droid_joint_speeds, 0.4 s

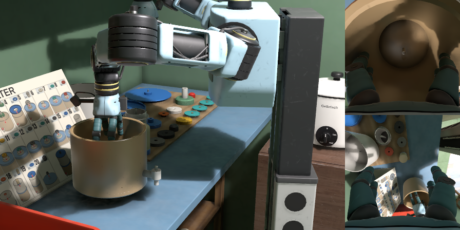R joints 107 51 -73 128 -63 106 112, 324 -147 337, 0 0 -100, -87 49 0, 112, tips 19 -66 131, 19 66 131, -19 66 131, -19 -66 131. L joints 111 46 -118 125 -86 72 -15, 379 150 144, 0 1 -100, 2 -100 -1, 112, tips 18 80 124, 19 -74 127, -19 -74 127, -19 80 123. Torso joints 770. Base. Camera 132 1408 640, 6 -95 -31, -100 -7 1

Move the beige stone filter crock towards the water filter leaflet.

[0.00, -0.01, 0.00, -0.01, 0.00, 0.00, 0.00, 0.00, 0.000, 0.000, 0.000, 0.000, 0.000, 0.000, 0.000, 0.000, 0.000, 0.000, 0.000, 0.000, -0.04, -0.35, 0.08, -0.05, 0.05, -0.07, 0.30, 0.00, 0.000, 0.000, 0.000, 0.000, 0.000, 0.000, 0.000, 0.000, 0.000, 0.000, 0.000, 0.000, -0.001, 0.000, 0.000, 0.000]
